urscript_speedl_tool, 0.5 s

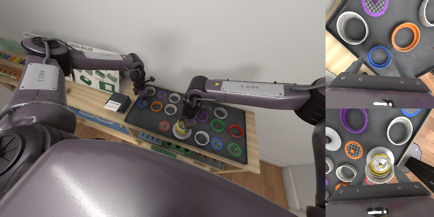R 122 566 255, 0 100 0, 16 0 -99, 79. L -137 605 459, 0 100 -1, 42 0 -91, 95. Base. Camera 665, 0 85 53, 100 0 0

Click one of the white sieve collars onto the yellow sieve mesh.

speedl(in_tool([-0.001, 0.003, 0.041, 0.00, 0.00, 0.00]), a=5) # right
rq_move(90) # right
speedl(in_tool([-0.001, 0.000, 0.060, 0.00, 0.00, 0.00]), a=5) # left
rq_move(35) # left
set_base([0.000, 0.000, 0.000])
